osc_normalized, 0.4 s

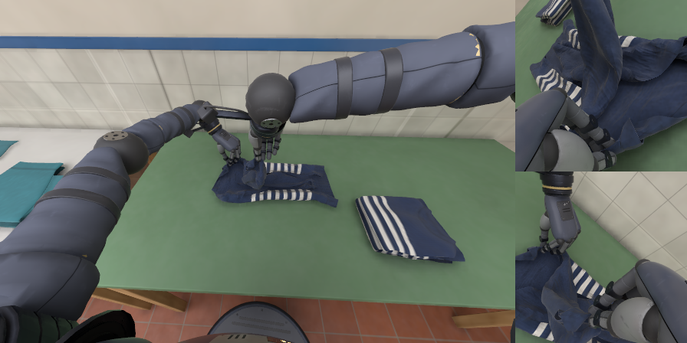R 480 50 218, 0 0 -100, 99 13 0, 0, tips 16 46 125, 21 57 127, 3 49 126, -12 47 122, -27 49 109. L 637 186 39, 0 0 -100, 30 95 0, 0, tips 15 -36 125, 21 -51 126, 5 -52 126, -13 -47 121, -28 -49 109. Head 7 46. Camera 130 10 521, 69 8 -72, 12 -99 0

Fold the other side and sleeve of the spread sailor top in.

[0.134, -0.024, 0.101, 0.008, 0.005, -0.298, 1.00, 0.000, 0.000, 0.000, 0.000, 0.000, 0.000, 0.000, 0.000, 0.000, 0.000, 0.000, 0.000, 0.000, 0.000, 0.000, 0.004, 0.011, 0.007, 0.000, 0.002, 0.041, 1.00, 0.000, 0.000, 0.000, 0.000, 0.000, 0.000, 0.000, 0.000, 0.000, 0.000, 0.000, 0.000, 0.000, 0.000, 0.000, 0.000, 0.000]
